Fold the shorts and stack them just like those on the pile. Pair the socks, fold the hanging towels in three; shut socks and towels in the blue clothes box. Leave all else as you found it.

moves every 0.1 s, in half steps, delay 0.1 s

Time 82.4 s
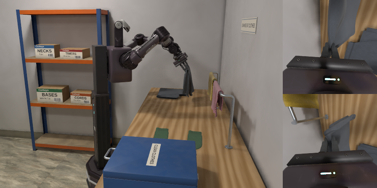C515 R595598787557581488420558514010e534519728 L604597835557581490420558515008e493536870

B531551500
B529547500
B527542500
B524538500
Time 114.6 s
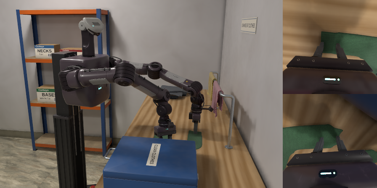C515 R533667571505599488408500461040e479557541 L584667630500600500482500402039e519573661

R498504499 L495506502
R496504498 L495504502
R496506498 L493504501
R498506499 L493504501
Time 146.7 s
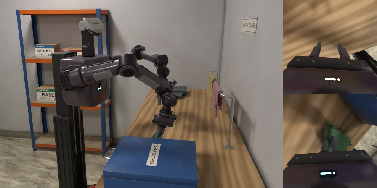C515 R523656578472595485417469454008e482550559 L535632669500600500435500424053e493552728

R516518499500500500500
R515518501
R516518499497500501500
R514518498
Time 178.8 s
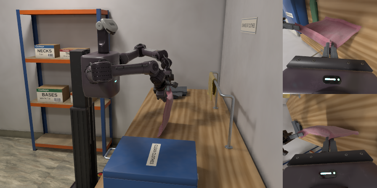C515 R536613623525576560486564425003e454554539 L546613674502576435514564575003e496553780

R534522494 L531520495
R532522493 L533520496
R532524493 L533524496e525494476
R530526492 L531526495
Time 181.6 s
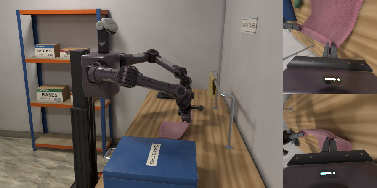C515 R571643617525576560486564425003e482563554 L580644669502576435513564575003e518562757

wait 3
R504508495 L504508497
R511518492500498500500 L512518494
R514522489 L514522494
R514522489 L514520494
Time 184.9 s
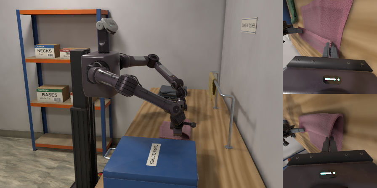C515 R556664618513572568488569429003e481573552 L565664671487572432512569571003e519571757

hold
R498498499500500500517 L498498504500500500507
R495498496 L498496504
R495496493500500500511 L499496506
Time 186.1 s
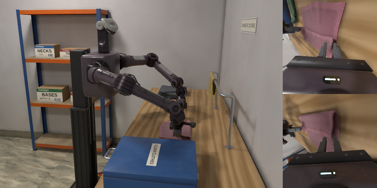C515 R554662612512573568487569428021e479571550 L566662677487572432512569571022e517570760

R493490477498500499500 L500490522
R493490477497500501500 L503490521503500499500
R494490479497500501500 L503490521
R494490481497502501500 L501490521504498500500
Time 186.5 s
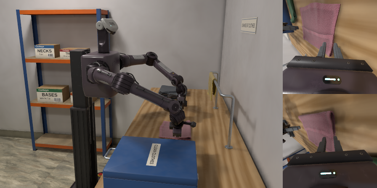C515 R554660607512574567487568427024e477569549 L567660681488574433513568572023e516568762

R487488489494512508500e495482496 L491488514509488504500
R485486499489520513504e494482495 L484486506514480509504
R483484507488524516500e495486496 L481484502516476512500
R481486506487526518506 L482484500518474513506
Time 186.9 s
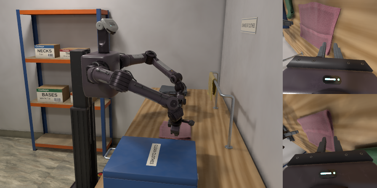C515 R551658606513578561475562426024e474566547 L565658684491578438502562578023e514565765

R484484506488526516500 L482486500519474511500
R481486506489526517500 L482486500517474511507e500482500
R479484506489526517500 L479484501516474512500e502480496
R479484506488524516503 L479484501516476512500
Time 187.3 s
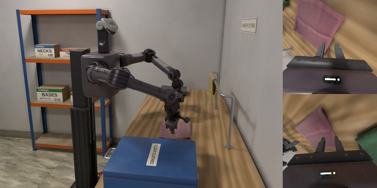C515 R548655607514585551452551428030e473563546 L562655684495585448480550584030e512562766

R481486506487524518500 L479486501518476513500
R481486506487526518500 L479486501519476511504
R481484506488526516500 L479484501517476511500
R481484506489524517503 L479484501516474512500
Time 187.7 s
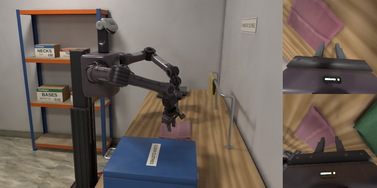C515 R544652608511591540433536435033e473560547 L557652684496591459460536584034e513559765

R479484506489524517500 L479484501516474512500
R479486506488526516500 L479486501517474511500
R483494512487528514500 L480494495516472508500
R485504517488532510500 L480504490515468505500
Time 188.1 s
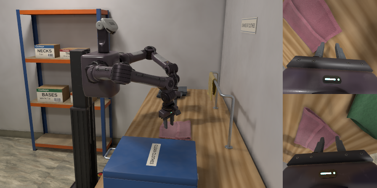C515 R540649609506595530418522447036e476558549 L553649684495595470441522578034e514556763

R487508518489534508500 L479508488513468504500
R487508518489534508500 L479508488513468504500
R485508517488534507500e526496524 L479508488514466503500e517496470
R484508519488534507500 L479506488514466503500e517494466
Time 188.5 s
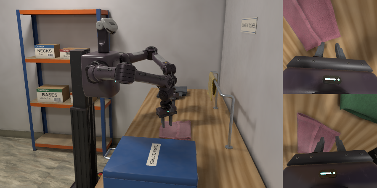C515 R537651613506598520406513469036e480558552 L549651682499598479423512562034e517557759

R484506519488534507500 L481506489514466503500
R484506519488532507500 L479506488513466504500
R484508519489532508500 L479508488512466503500
R485508517489534508500 L479508488513466502500
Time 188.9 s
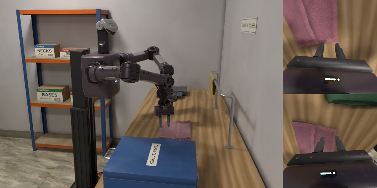C515 R534652617505600509400505493036e485558557 L545652679500599490409504541034e520556752

R485508517488534507500 L479506488514466503500
R485506517488532506500 L479506488513470504500
R490502511494520504500 L487504494508482502500
R496500505
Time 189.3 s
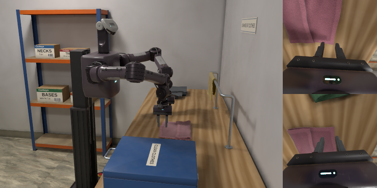C515 R531654621501600500401501517036e491559564 L541654676499600499402500519034e523557744

hold
L497498501500500500500
hold
hold
L496498498
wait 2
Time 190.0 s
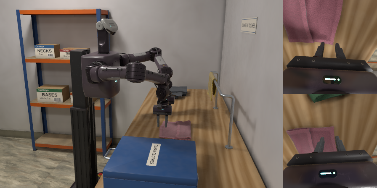C515 R531654621500600500402500518036e492559564 L541654676500600500402500517034e524557743

hold
R497510501 L497510501
R497522501 L499522502
R497528501 L499528502
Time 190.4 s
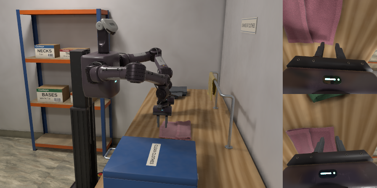C515 R531656621500600500402500518036e492560564 L541656676500600500402500518034e524558742

R498528499e505508507 L497528501e505510489
R496526498 L497526501
R496524500 L499526502
R496526500 L497528501
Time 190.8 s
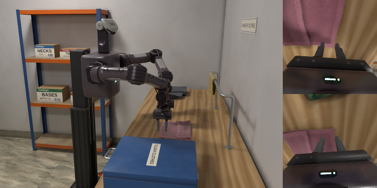C515 R531662621500600500402500518036e493562565 L541662676500600500402500517034e525560741

R497524501 L497524501
R498514499 L500514500
hold
L497498501
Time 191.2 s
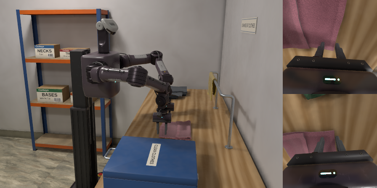C515 R531667621500600500402500518036e494565566 L541667676500600500402500518034e525563740

R497498501
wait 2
L498500499
R497502501 L498504499
R497504501 L497506501
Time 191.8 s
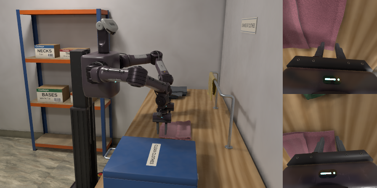C515 R531666621500600500402500518036e494565566 L541667676500600500402500518034e525563740

R498504499 L497506501
R500504500 L499504502
R499504502 L497504501
R497504501 L497506501
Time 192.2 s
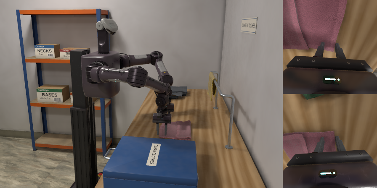C515 R531668621500600500402500518036e494566566 L541668676500600500402500518034e525564740

R497504501 L497506501
R498504499 L498504499
R497504501 L498504499
R497506501 L497504501
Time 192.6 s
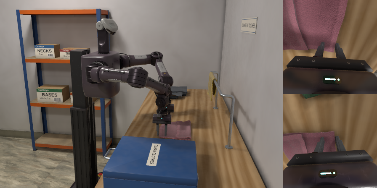C515 R531669621500600500402500518036e494566566 L541669676500600500402500518034e525565740

R498506499
R500506500500500500496 L500504500500500500497
R503506499 L503504499
R505506498500500500490 L504504500500500500492
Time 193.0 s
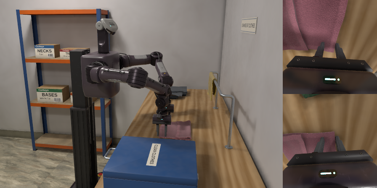C515 R531670621501600500402500518036e494567566 L541670676500600500402500518034e525565740

R505504498 L507504499
R504504497499500502496 L507504499500500500490
R505506498 L504504500499500502495
R505506498500500500495 L504504500500500500492
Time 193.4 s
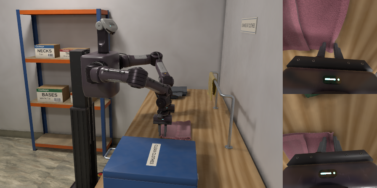C515 R532670621500600500402500518022e495567567 L543670676500600500402500518024e526565739

R505504498 L506504501
R504504497500502500492 L506504501500500500492
R506504496500502500492 L507504499500500500492
R504504497 L504504500
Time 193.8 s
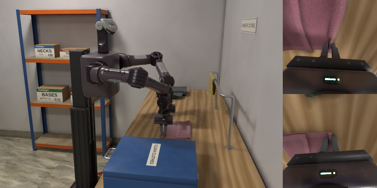C515 R534670621501600500402501518009e495567567 L544669676500600500402500518009e526565739

R501506498
hold
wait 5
R501500498 L500498500
R502492496499498502500 L503492499
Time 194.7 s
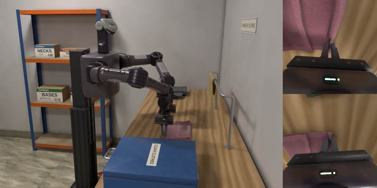C515 R534670621501600500402500518009e495567567 L544669676500600500402500518008e526565738

R502488496 L503488499500500500495
R503484499500500500495 L500482500
R505478498499500502500 L503476499502500501500
R508472497500500504500 L508472497501500503500
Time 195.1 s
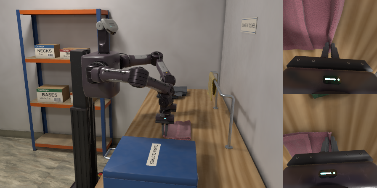C515 R535668620500600500402500518008e495566567 L545667676500600500402500518007e526564739

R512470499 L512472497500500504500
R512474499500500504500 L512474499502500505500
R512478497500500504500 L512478497502500505500
R517482497502500505500 L515482496
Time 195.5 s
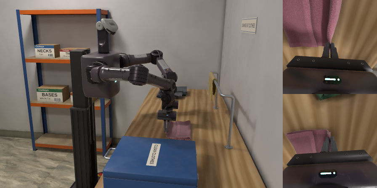C515 R538662620496600500402496518004e495563568 L548662675497600501402497518004e526561738

R517484497 L517484497500500504500
R517486497500500504500 L517486497500500504500
R517486497500500504500e513488524 L517486497500500504500
R517486497502500505500e510484520 L517486497502500505500
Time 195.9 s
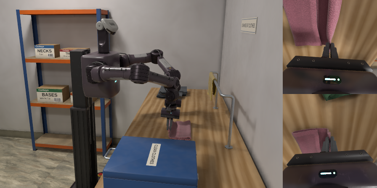C515 R542658619493600501402493518004e497562571 L552658674493600501402493518004e526560735

R518490495502500505500e512486526 L520490496502500505500
R520498496500500504500e515492529 L520496496502500505500
R522498495500500504500 L521500497502500505500
R522498495501500507500 L521500497502500505500
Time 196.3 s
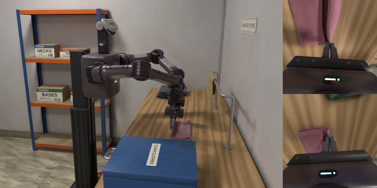C515 R546657618489599502402489517004e499558576 L557656673489599502402489518004e527560730

R521500494501500507500 L521500497502500505500e503500462
R521500497502500505500 L521498497500500504500e501494461
R520502496500500504500 L520502496500500504500e501502456
R518508495499500506500 L520508496501500507500e501508452
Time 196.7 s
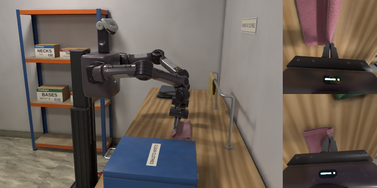C515 R552657617484599503403484517004e502559582 L562656673485599503403485517004e527559724

R517510497501500507500 L519510498501500507500
R519510498502500505500 L519510498502500505500
R518510495502500505500 L517510497502500505500
R515510496502500505500 L517510497502500505500
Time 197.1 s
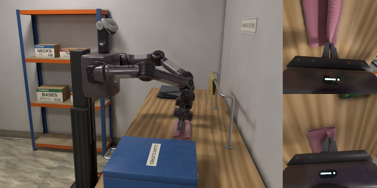C515 R557659616480598503404480517004e505562590 L567659672480598504404480517004e527561715

R512512497500500504500 L512512497
R510514498 L510512498501500503500
R507514499499500502500 L506514501
R505514498501500503500 L505514498501500503500
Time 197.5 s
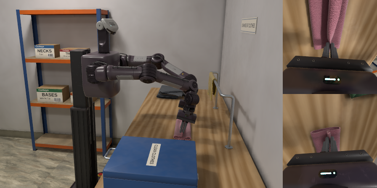C515 R561662616477597504404476517004e507567599 L571662671477597505404476517004e526566705

R504516497501500503500e505532549 L504516500500500504500
R504514497501500503500e502528546 L504512500
Re500520531 L500506500
R495500502
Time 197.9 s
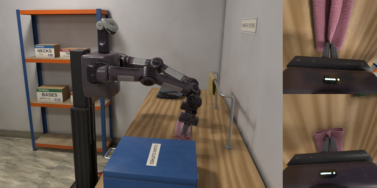C515 R563665615474597505405474517004e508572607 L573665670474597505405474517004e524572697

hold
hold
hold
hold
hold
